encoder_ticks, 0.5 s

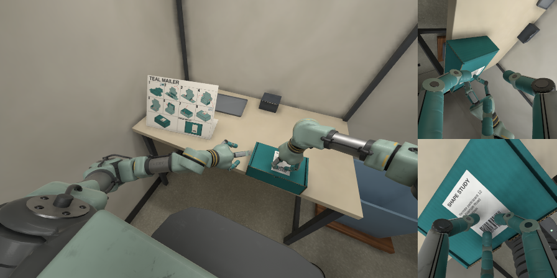R joints 84 19 -106 78 102 -77 -109, 588 -86 93, 15 4 -99, -96 -23 -16, 29, tips 0 -23 147, 19 11 146, -20 11 146. L joints 31 42 -56 126 28 -63 -44, 515 90 161, 75 -46 -47, 61 76 22, 60, tips 0 38 147, 33 -19 146, -33 -19 147. Torso joints 422. Base. Camera 97 34 677, 62 29 -73, 42 -91 0
3002,2263,839,2935,3208,1177,807,29,0,-23,147,19,11,146,-20,11,146,2400,2522,1414,3485,2366,1336,1550,60,0,38,147,33,-19,146,-33,-19,147,422,0,0,2048

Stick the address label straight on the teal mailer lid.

3068,2315,850,3004,3270,1123,821,61,0,-38,147,34,20,147,-34,20,147,2400,2522,1414,3486,2366,1335,1551,60,0,38,147,33,-19,146,-33,-19,147,421,0,0,2048
